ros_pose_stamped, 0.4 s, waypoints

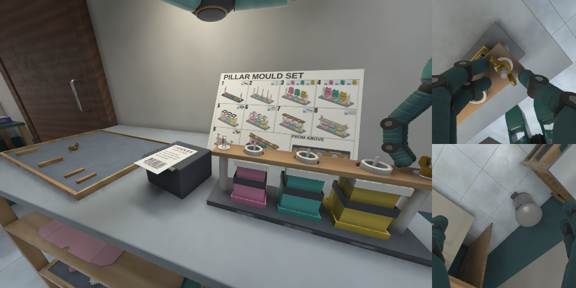R 331 -335 317, 0 0 -100, 42 91 0, 126, tips 0 -75 146, 12 74 147, -12 74 147. L 480 -50 132, 0 0 -100, -46 -89 0, 31, tips 0 25 146, 12 -25 147, -12 -22 146. Base. Head 40 22. Camera 179 60 221, 71 60 -37, 64 -76 0
right_pose: {position: {x: 0.3310, y: -0.3354, z: 0.3166}, orientation: {x: 0.216, y: 0.976, z: 0.000, w: 0.000}}
right_gripper: {position: 0.1261}
right_thumb: {thumb_x: 0.0000, thumb_y: -0.0749, thumb_z: 0.1456}
right_index: {index_x: 0.0115, index_y: 0.0736, index_z: 0.1467}
right_middle: {middle_x: -0.0115, middle_y: 0.0736, middle_z: 0.1467}
left_pose: {position: {x: 0.4801, y: -0.0498, z: 0.1320}, orientation: {x: 0.972, y: -0.236, z: -0.002, w: 0.001}}
left_gripper: {position: 0.0314}
left_thumb: {thumb_x: 0.0000, thumb_y: 0.0250, thumb_z: 0.1458}
left_index: {index_x: 0.0115, index_y: -0.0248, index_z: 0.1472}
left_middle: {middle_x: -0.0115, middle_y: -0.0221, middle_z: 0.1464}
base: {forward: 0.0000, left: 0.0000, turn_left: 0.000}
head: {pan: 0.700, tilt: 0.382}

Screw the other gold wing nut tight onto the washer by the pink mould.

right_pose: {position: {x: 0.3310, y: -0.3355, z: 0.3165}, orientation: {x: 0.216, y: 0.976, z: 0.000, w: 0.000}}
left_pose: {position: {x: 0.4779, y: -0.0421, z: 0.1572}, orientation: {x: 0.959, y: -0.283, z: -0.002, w: 0.001}}
left_gripper: {position: 0.0370}
left_thumb: {thumb_x: 0.0000, thumb_y: 0.0279, thumb_z: 0.1452}
left_index: {index_x: 0.0115, index_y: -0.0275, index_z: 0.1467}
left_middle: {middle_x: -0.0115, middle_y: -0.0259, middle_z: 0.1464}
